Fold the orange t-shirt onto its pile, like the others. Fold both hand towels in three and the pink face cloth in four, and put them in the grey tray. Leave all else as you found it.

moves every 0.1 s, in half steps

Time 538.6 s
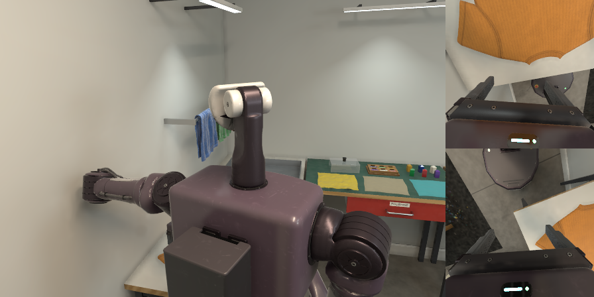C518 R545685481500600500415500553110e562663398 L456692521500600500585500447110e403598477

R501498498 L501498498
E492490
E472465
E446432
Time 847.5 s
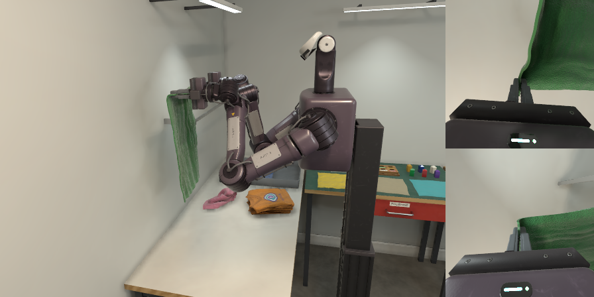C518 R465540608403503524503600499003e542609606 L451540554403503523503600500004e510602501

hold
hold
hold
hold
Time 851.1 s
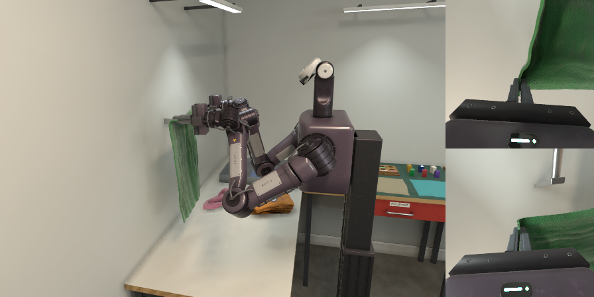C518 R465565608403503524503600499003e544634607 L451565554403503523503600500004e511627501

R504538501e500542500 L506538500e504546507
R504540501e502544500 L508538500e504548507
R506538500e502544500 L509538502e506548507
R506536499e502540500 L507536502e504546507
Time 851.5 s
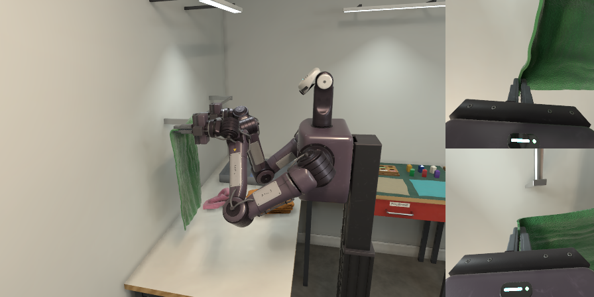C518 R465574608403503524503600499003e544643607 L452574554403503523503600500004e511636501

R504534499e500538500 L506534500e501542506
R504528499e493532498 L506526500e495532503
R504518501e491522496 L506516500e493520504
R504506501
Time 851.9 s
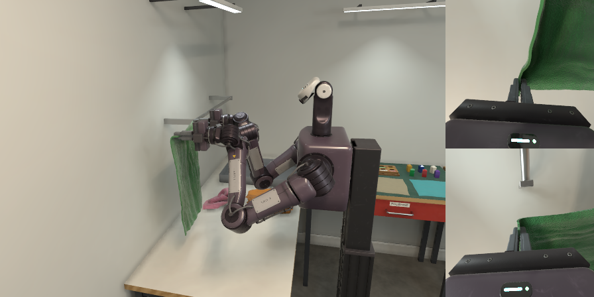C518 R465580608403503524503600499003e542650606 L451580554403503523503600500004e510642501

hold
hold
hold
hold
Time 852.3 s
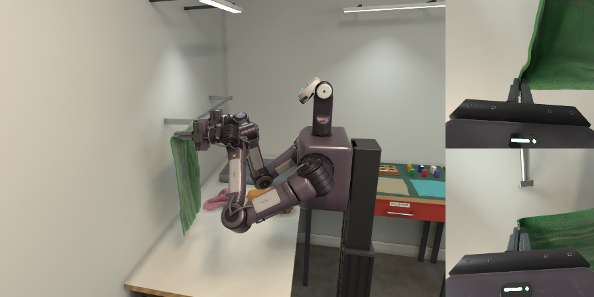C518 R465580608403503524503600499003e542649606 L452580554403503523503600500004e510642501

hold
hold
hold
hold
hold
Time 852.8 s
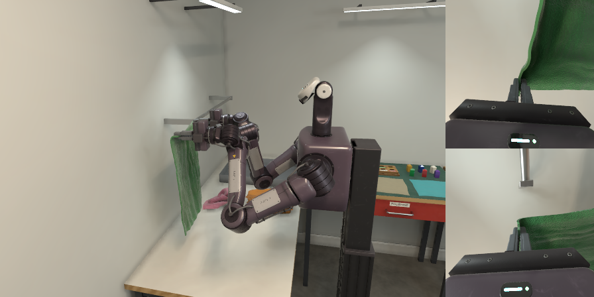C518 R465580608403503524503600499003e542650606 L451580554403503523503600500004e510642501

hold
hold
hold
hold
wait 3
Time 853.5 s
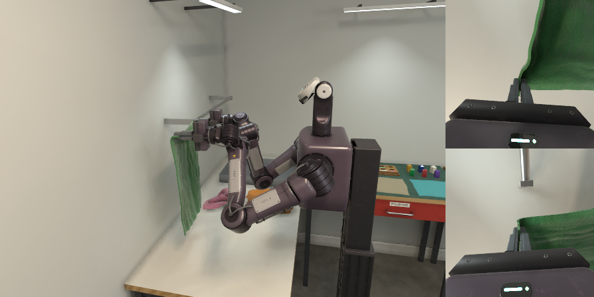C518 R465580608403503524503600499003e542650606 L451580554403503523503600500004e510642501

R500504502500500498500 L502504501
R497510505 L497512505500500498500e522534515
R490518509499500496500 L491518506499500496500e527538516
R487524512499502496500 L485520506499502496500e536548528
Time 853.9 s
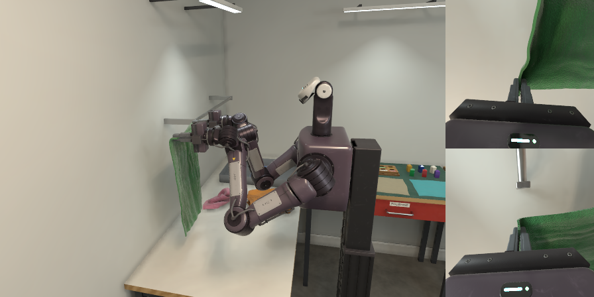C518 R464582609403504524504600499003e544651607 L450582554403504523504600499004e513647503

R485526512499502496500 L484526508499502496500e542552537
R485524512499500496500 L484526508499502496500e541542537
R485524512497500495500 L484524508499502494500e534530535
R485524512496500491500 L482524509498500492500e522518529
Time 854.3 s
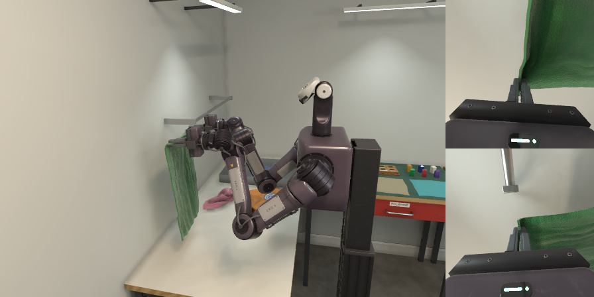C518 R459589612403509525509600498003e547655606 L445589556404509525509600498004e520655509

R482524511497500488500 L479524507497500488500
R480524511497502486500e490488517 L479524507497500486500
R481524513496502485500e488484532 L479524507497500486500
R481524515496500485500e489484521 L480524509497502486500
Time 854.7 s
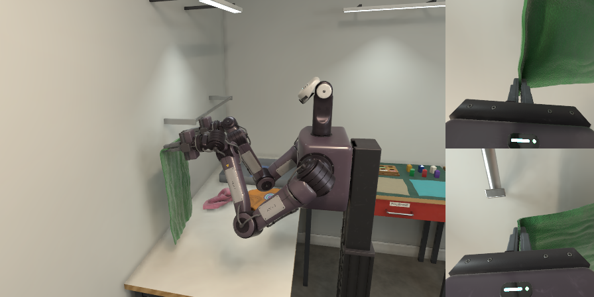C518 R453594615405519525518598495003e545653610 L439595558405519525519598496004e520654512

R483524513496500485500 L480524509496502485500
R485522512497500486500 L481522507497500486500
R486516510498500490500 L485516504498500490500
R491512506498500492500 L490512502498500492500
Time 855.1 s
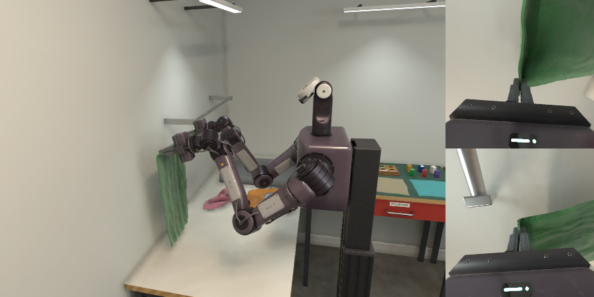C518 R449600617407529524528596493003e544651611 L434600560408529525528596493004e520653515

L496504501
L501498498
R504496501500502500500
hold
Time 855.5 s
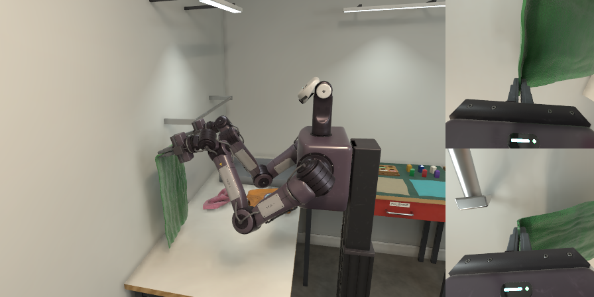C518 R448601618408531524530595492003e543650612 L433601560408531525530595492004e520652515

R504498501
hold
hold
hold
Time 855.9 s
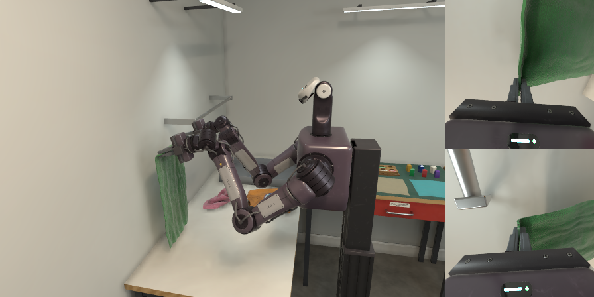C518 R448601618408531524530595492003e543650612 L433601560408531525530595492004e520652515

hold
hold
hold
hold
